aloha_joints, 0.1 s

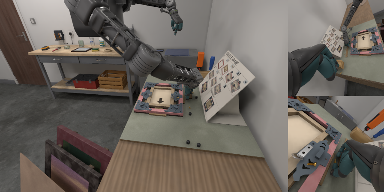R joints 48 15 -84 60 92 -43 -64, 483 25 853, 0 0 -100, -3 100 0, 14, tips 18 26 106, 18 68 108, 6 43 74, -10 40 66. L joints 67 105 -76 122 118 -52 -49, 380 401 1193, 0 0 -100, -58 82 0, 0, tips 21 -44 80, 17 -48 125, 6 -44 75, -10 -40 66. Torso joints 547. Base. Camera 402 -859 1392, -20 83 -52, 98 20 -5
[1.167, 1.833, -1.322, 2.126, 2.060, -0.913, -0.854, 0.00, 0.021, -0.044, 0.080, 0.017, -0.048, 0.125, 0.006, -0.044, 0.075, -0.010, -0.040, 0.066, 0.834, 0.260, -1.463, 1.041, 1.603, -0.750, -1.113, 0.15, 0.018, 0.026, 0.106, 0.018, 0.068, 0.108, 0.006, 0.043, 0.074, -0.010, 0.040, 0.066, 0.547, 0.000, 0.000, 0.000]

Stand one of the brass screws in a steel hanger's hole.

[1.167, 1.833, -1.322, 2.126, 2.060, -0.914, -0.854, 0.00, 0.021, -0.045, 0.080, 0.017, -0.047, 0.124, 0.006, -0.044, 0.075, -0.010, -0.040, 0.067, 0.828, 0.252, -1.459, 1.025, 1.607, -0.748, -1.128, 0.15, 0.018, 0.026, 0.106, 0.018, 0.068, 0.108, 0.006, 0.043, 0.074, -0.010, 0.040, 0.066, 0.547, 0.000, 0.000, 0.000]
